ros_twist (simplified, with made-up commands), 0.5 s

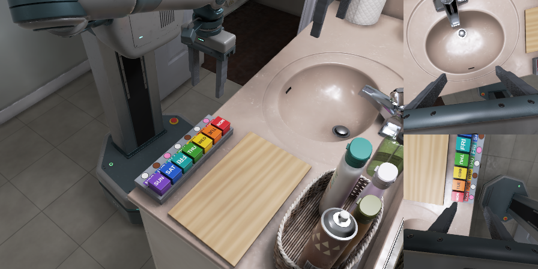R 424 -78 156, 1 0 -100, -99 -11 -1, 70. L 550 283 244, 0 0 -100, 0 -100 0, 128. Camera 899 -579 726, -47 48 -74, 71 70 0

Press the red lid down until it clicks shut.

right_twist: {linear: {x: -0.007, y: 0.000, z: 0.002}, angular: {x: 0.00, y: 0.00, z: 0.00}}
right_gripper: {position: 0.070}
left_twist: {linear: {x: 0.000, y: 0.000, z: 0.000}, angular: {x: 0.00, y: 0.00, z: 0.00}}
left_gripper: {position: 0.128}
